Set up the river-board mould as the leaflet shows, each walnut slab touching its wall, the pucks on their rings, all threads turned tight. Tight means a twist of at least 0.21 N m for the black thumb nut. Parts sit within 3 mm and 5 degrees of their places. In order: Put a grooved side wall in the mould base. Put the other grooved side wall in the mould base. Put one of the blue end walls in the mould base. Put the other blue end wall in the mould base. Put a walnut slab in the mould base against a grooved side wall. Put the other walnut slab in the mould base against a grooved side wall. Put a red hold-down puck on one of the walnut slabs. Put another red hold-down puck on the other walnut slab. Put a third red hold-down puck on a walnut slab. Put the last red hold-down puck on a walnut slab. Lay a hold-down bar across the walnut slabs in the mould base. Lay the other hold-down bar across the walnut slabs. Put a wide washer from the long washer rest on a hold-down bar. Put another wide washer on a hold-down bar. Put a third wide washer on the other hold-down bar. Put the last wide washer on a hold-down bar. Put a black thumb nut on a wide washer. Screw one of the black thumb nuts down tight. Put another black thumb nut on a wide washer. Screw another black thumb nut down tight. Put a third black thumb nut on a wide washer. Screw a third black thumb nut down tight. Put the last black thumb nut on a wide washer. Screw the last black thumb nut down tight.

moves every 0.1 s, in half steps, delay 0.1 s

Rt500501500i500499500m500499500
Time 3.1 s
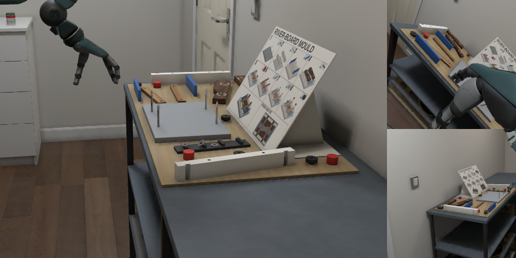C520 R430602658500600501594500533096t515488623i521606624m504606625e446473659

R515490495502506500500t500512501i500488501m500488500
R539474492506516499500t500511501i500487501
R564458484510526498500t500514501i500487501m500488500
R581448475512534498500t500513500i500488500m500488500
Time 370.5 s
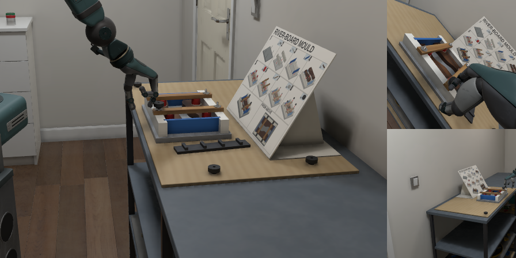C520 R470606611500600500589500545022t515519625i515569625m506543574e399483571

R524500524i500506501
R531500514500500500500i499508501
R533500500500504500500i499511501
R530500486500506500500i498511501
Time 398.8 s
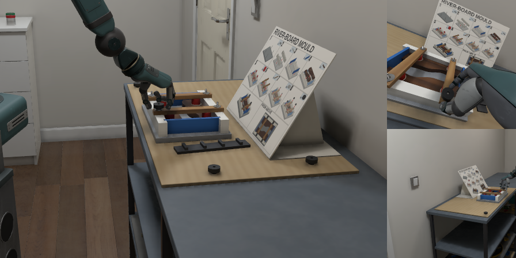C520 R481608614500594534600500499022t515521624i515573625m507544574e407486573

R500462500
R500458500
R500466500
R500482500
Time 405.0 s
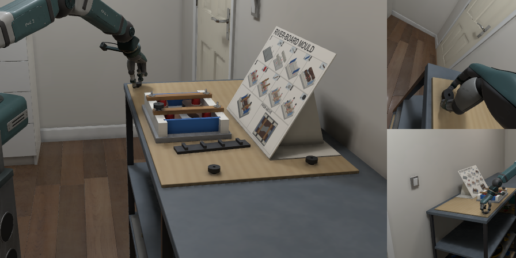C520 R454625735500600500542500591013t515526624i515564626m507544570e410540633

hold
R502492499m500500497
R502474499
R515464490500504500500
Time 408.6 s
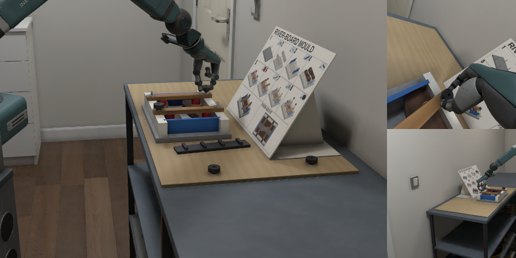C520 R515606658500600500583500556013t516526624i515564626m507544563e430509595

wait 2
Rt500507499i501494499m500501500
Rt500502500i500498500m500501500
Rt500499500i500501500m500499500
Rt500497500i500503500m500499500
Rt500495500i500505500
R500500500t499491499i500511499m500500505
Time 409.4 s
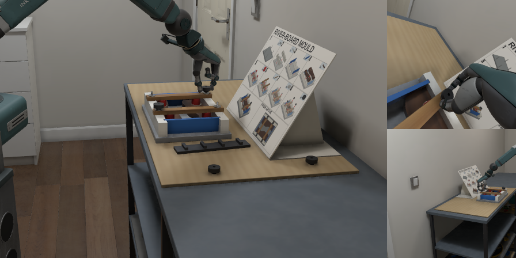C520 R515606658500600500583500556016t516524625i515566626m507544563e430510596

Rt499496500i500508500m500499507
Rm499500508
Rm499500506
Ri500499500
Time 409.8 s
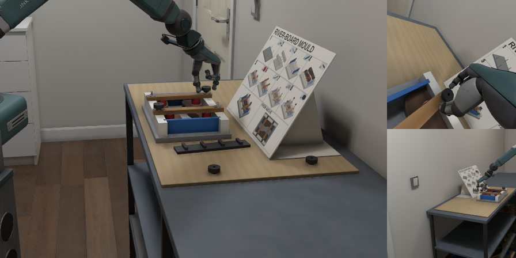C520 R515607658500600500583500556026t516518624i515575626m507543570e430510595

R500498500m500500502
hold
R499498498m500500501
R492500493
R484500487
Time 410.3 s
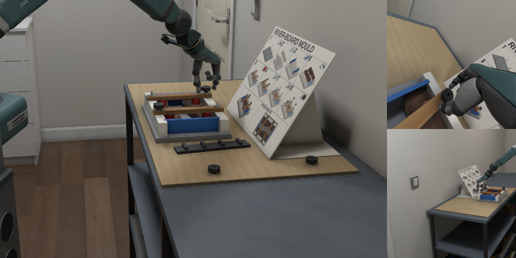C520 R515606658500600500583500556025t516519625i515574626m506543573e430509595

R490498477500502500500
R498498471500504500500
R495500468
R485500471498502501500
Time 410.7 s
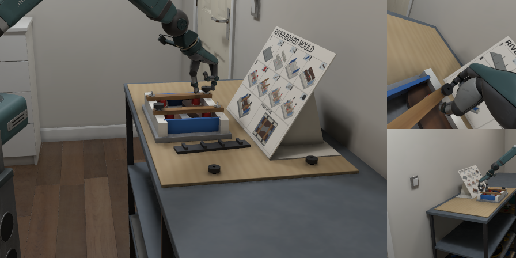C520 R513606654501600500584499555026t516519625i515577626m506543574e428507593

R475500479i500496499
R469500486i500494499
R466500499500498500500
R466500515500496500500i501494499
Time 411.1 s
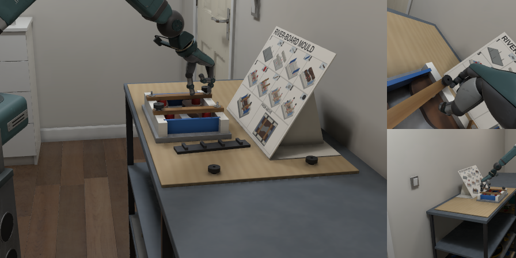C520 R509606649500600500584500554026t516519625i514577625m506543574e426503591

R475500530500494500500
R489502537498492501500
R504504537i501502501
R516504533i500504501
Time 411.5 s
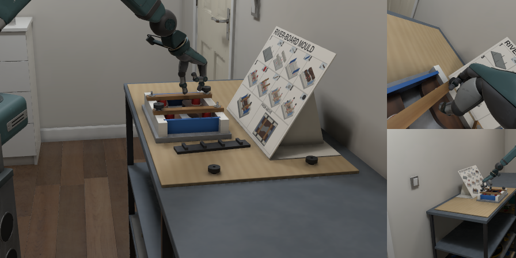C520 R504606653500600500582500557022t515519625i515568624m506543574e424502592

R527502524i500507502
R533502512500502500500i499510502
R536502497502504499500i498512502
R535502483502506499500i498512501
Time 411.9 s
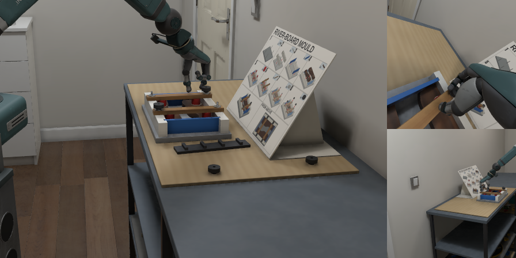C520 R508606658500600500581500558021t515519625i517567625m506543574e426506595

R526502469500506500500i498509500
R514500466500506500500i498503500
R498498468500504500500i499498500
R487500474i500495500
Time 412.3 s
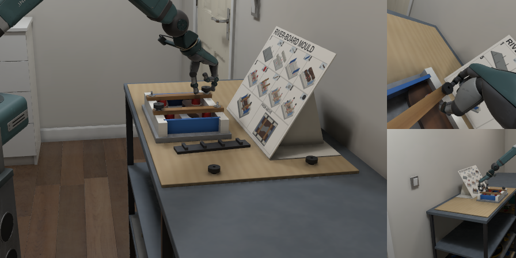C520 R513607653500600500584500555028t515519625i515580626m506543574e428507593

R478500479
R472500487i501496500
R467500501500498500500i501495499
R466500515500494500500i501494499
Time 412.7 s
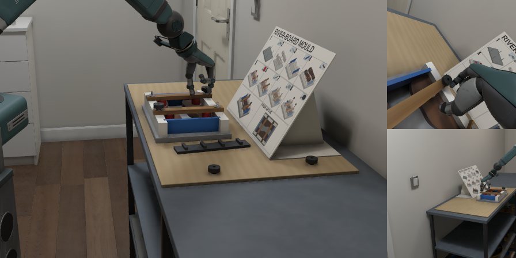C520 R509607649500600500584500554027t515519625i515578626m506543574e426503591

R475500530500492500500i501495499
R487502538
R504504537498496501500
R518504532498496501500i500505501
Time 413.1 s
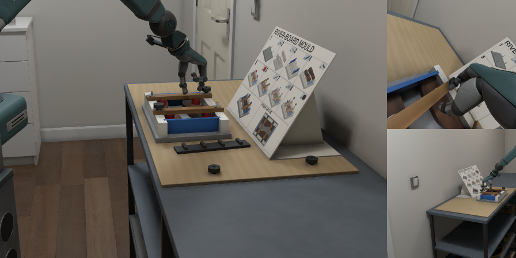C520 R504606653501600501582499557022t515519625i515569624m506543574e424502592

R527502524i500507502
R534502514500502500500i499511502
R536502497i498512502
R534502481500506500500i498511501
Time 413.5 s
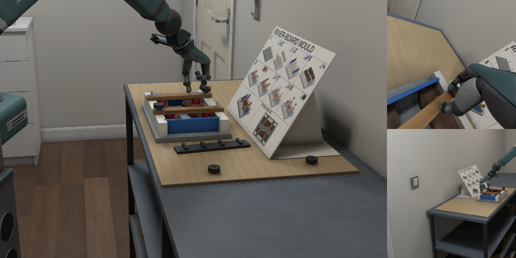C520 R507606658500600500581500558021t515519625i517567625m506543574e426506595

R525502470500506500500i498507501
R514500469500506500500i498501500
R498500471500504500500i499498500
R486500473500504500500i500495499
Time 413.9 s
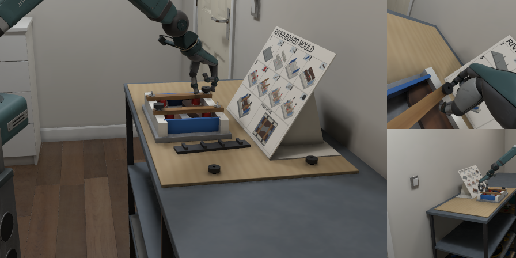C520 R513607653500600500583500555028t515519625i515580626m506543574e429507594

R478498479i501495499
R472500487500500500500i501495499
R467500501500496500500i501494500
R467500513500494500500i501494500
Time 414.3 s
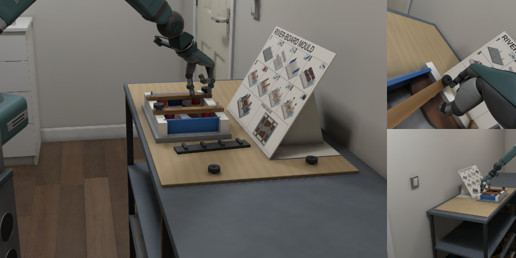C520 R509607649500600500584500554027t515519625i514578625m506543574e426503591

R475500530500492500500i502495500
R487502538
R504504537498494501500i501502500
R518502532i500505501
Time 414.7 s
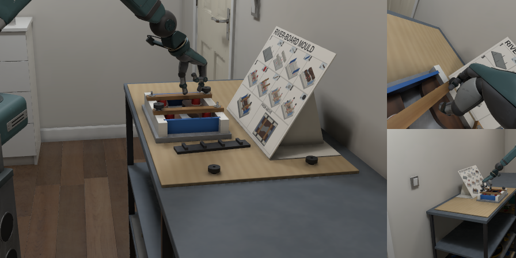C520 R504606653500600501582499557022t515519625i516568625m506543574e424502592

R527502524i500507501
R533502512500502500500i499510501
R534502498500504500500i498511501
R532502482500506500500i498510501
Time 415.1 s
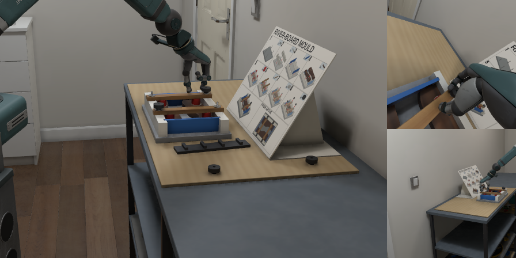C520 R508607658500600500581500558022t515519625i517569625m506543574e427506595

R525502470500506500500i498506501
R514500466500506500500i498501500
R499500470i498498500
R487500474500504500500i500496500
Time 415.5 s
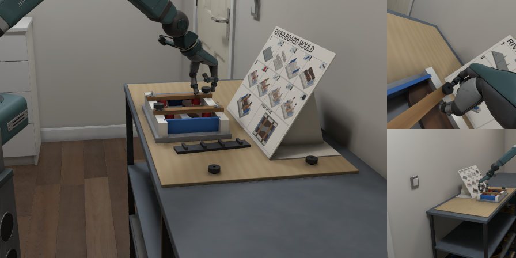C520 R513607653500600500583500555027t515519625i515580626m506543574e429507594

R477500480i501495500
R472500487500500500500
R466500499500496500500i501494499
R466500515500494500500
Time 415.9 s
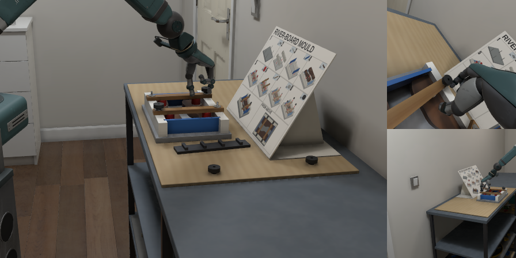C520 R509607649500600500584500554027t515519625i514579626m506543574e426504591

R475500530500492500500i502495499
R488502540
R504504537498494501500
R516502533i500505501
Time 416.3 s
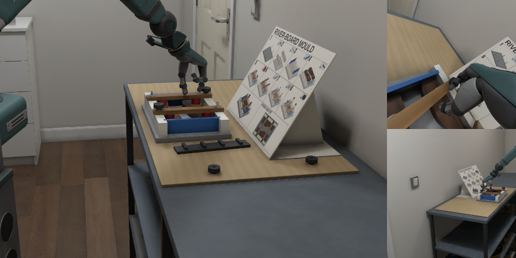C520 R504607653500600500582499557022t515519625i516568624m506543574e424503592

R527502524i499507502
R533502512500502500500i499510502
R534502498500504500500i498510502
R533502484500506500500i498510501
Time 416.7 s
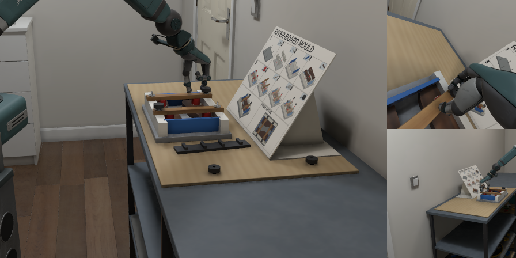C520 R508607658500600500581500558022t515519625i517569625m506543574e427506595

R524502481
Ri498501499
R500498500i499498499
Ri500496500
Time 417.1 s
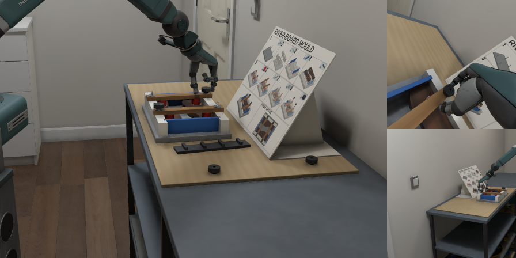C520 R513607656500600500583500556027t515519625i515579626m506543574e429508595

Ri501496500
Ri501496500
R501500494i501496500
R503502482500502500500i501495500
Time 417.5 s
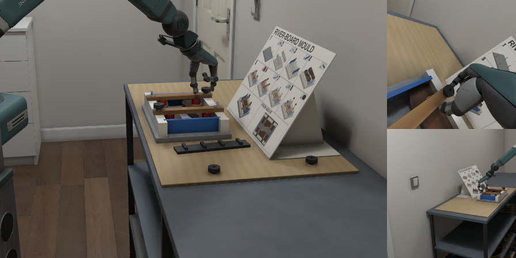C520 R513607656500600500583500556026t515519625i515577626m506543574e429508595

R500502474500504500500i500495499
R492500471500504500500
R480500475i500494499
R471500480
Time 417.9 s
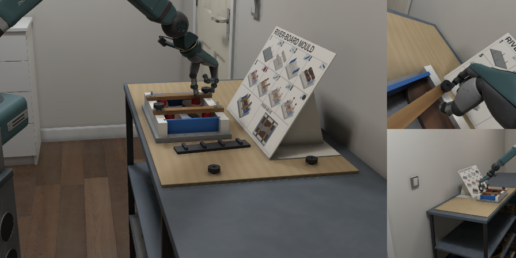C520 R513607652500600500584500554026t515519625i515577625m506543574e428506593

R465500492500498500500i501494499
R463500509500496500500i501494499
R470500524500494500500i501495500
R480500536498492501500
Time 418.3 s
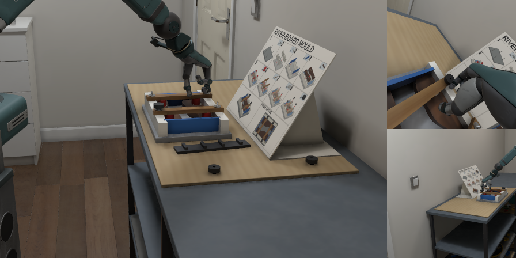C520 R507607649500600500584500555023t515519625i515571624m506543574e425503591

R496502537i501502501
R510502535500496500500i501505501
R521502527i500507501
R529502518500500500500i499509501
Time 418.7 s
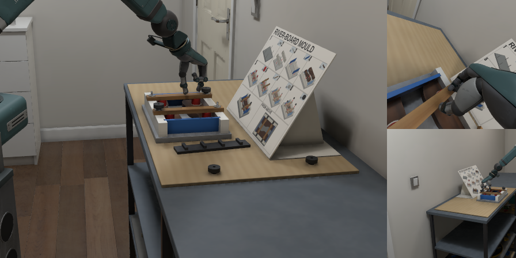C520 R505607656500600500582500558021t515519625i516566624m506543574e425504594

R532502505500502500500i498511501
R532502492500504500500i498511501
R530500476500506500500
R519500469500506500500i498504500
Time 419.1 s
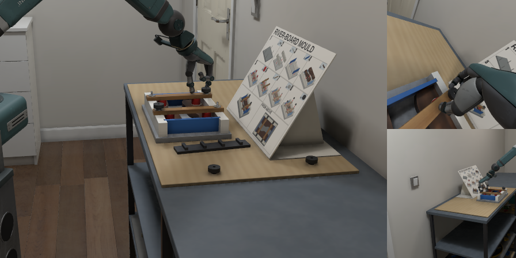C520 R510607658500600500582500558024t515519625i517573625m506543574e428508595

R505500468500506500500i499499500
R492500471i500497500
R481500477i501496500
R474500483i501496500
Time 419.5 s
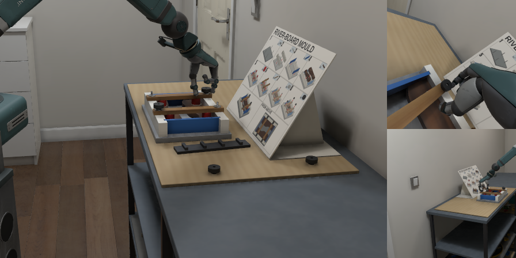C520 R512607651500600500584500554027t515519625i515578626m506543574e428506593

R467500493500498500500i501494500
R464500506500496500500i501492499
R467500523498494501500i502491499
R476500537498492501500i503490499
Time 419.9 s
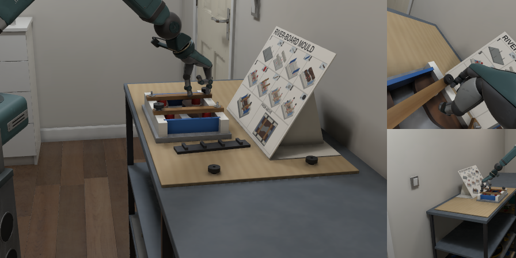C520 R508607649500600501584499554028t515519625i513580626m506543574e425503591

R486502552500490500500
R498504555500492500500
R516502543i500505501
R533498525i499505501
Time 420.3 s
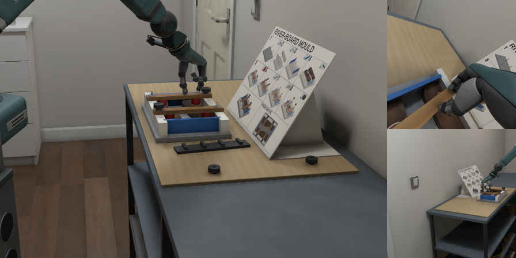C520 R505607657500600500581500558022t515519625i516569624m506543574e425504594

R542498508500502500500t500502500i499503501
R544500488500506500500i499502500
R535502483500506500500
R517500489
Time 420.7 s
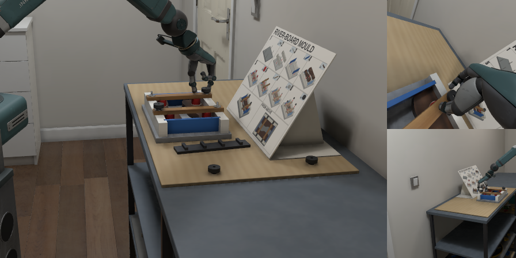C520 R513607659500600500582500557023t516520625i515573625m506543574e429509596

hold
hold
Rt500506500i500496500
hold
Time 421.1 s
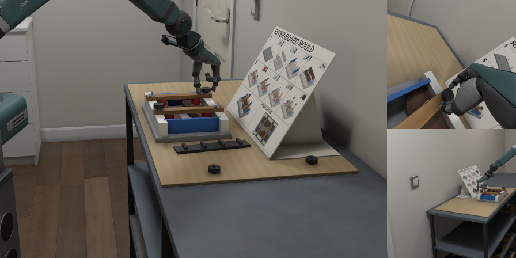C520 R515607658500600500583500556023t516520625i515573625m506543574e430510596

Ri500496500
Rt500505500i500496500
Rt499500500i500496500
Ri500496500
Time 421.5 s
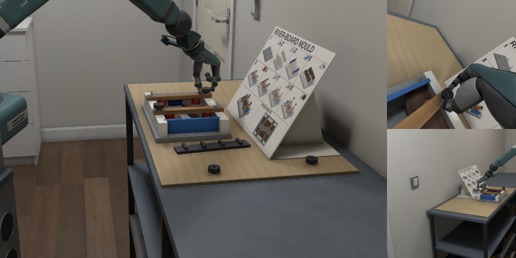C520 R515607657500600500583500556015t516526625i515569625m506543574e430510596

Ri500496500
Ri500496500
Rt500503500i500499500
Rt500507499i500496499m500500499
Rt501510498i501493498m500500497
hold
Rt500509498i501491498m500500497
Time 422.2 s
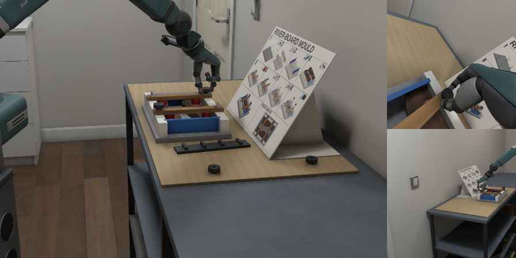C520 R515607658500600500583500556012t515527625i515565625m506543572e430510596

Rm500500497
Rm500500497
Ri501492498m500500497
hold
Rm500500497
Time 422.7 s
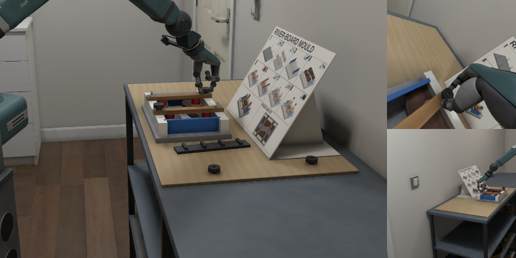C520 R515607658500600500583500556012t515527625i515565625m506543567e430510596

hold
Rm500500497
hold
hold
Rm500501499
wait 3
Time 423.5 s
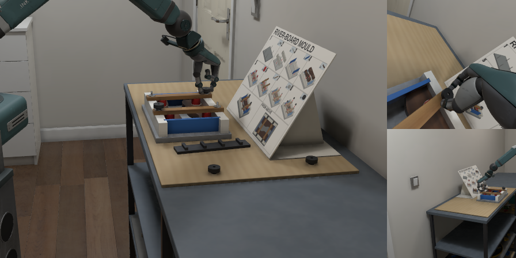C520 R515607658500600500583500556013t515527625i515565625m506544563e430510596

Rt500504499i500497499m500500501
Rt500496500i500504500m500500502
Rt498495500i502505500m500499503
Rt492497500i507503500m500500503
Rt487502500i513498500m500500503
Rt485507500i515493500
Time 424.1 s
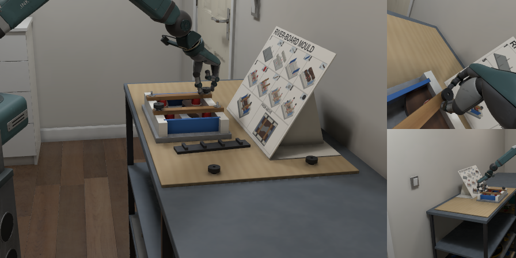C520 R515607658500600500583500556019t510523625i520569625m506544566e430510596

Rt489509500i510492500m500500502
Rt497509500i503491499
Rt505510499i496490498
Rt508510499i494490498m500500501
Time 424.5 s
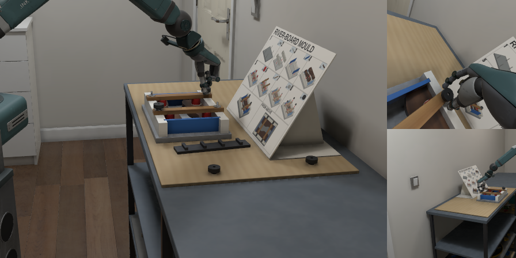C520 R515607658500600500583500556007t498531625i532561625m506544569e430510596

Rt508505500i495493499
Rt508504500i495494498
Rt509504500i494495498
Rt510504499i493495497m500500501
Rt512504499i493495497
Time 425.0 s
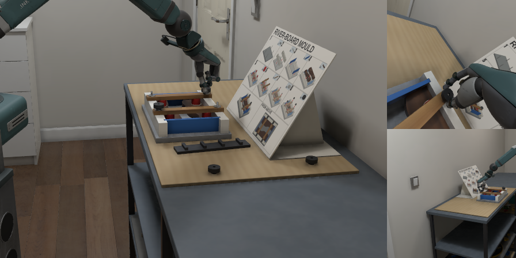C520 R515607658500600500583500556004t501533625i528560626m506544569e430510596

Rt514504499i493495498
R500498497t515505499i493494498
Rt516506499i494494498
hold
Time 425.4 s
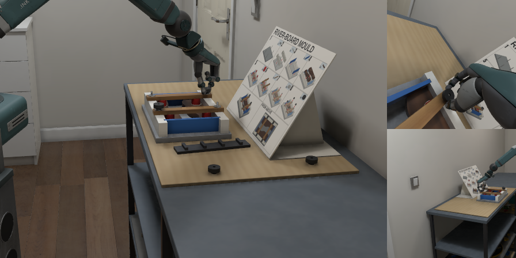C520 R514608658500600500583500556009t504530624i521563626m506544570e430510596

Rt511498501i496502500
Rt510495500i497505500
Rt508495500i498505500
Rt499498500i503503500
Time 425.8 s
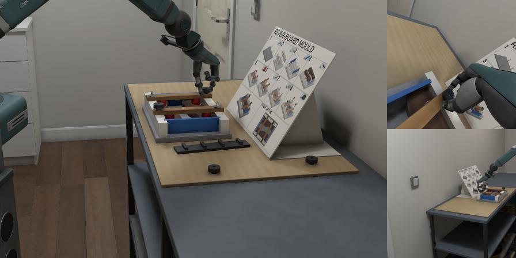C520 R514607658500600500583500556014t511526625i516566626m506544570e430510596

Rt489501500i510499500
Rt483506500i515495500
Rt484508500i514492500
Rt493509500i507492499
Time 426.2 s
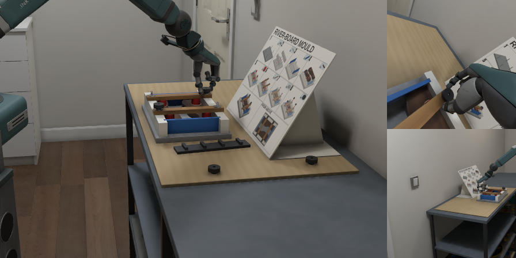C520 R515607658500600500583500556018t509523625i522569626m506544570e430510596

Rt502510500i499491499
Rt508511500i494490498
Rt509507500
Ri495493498
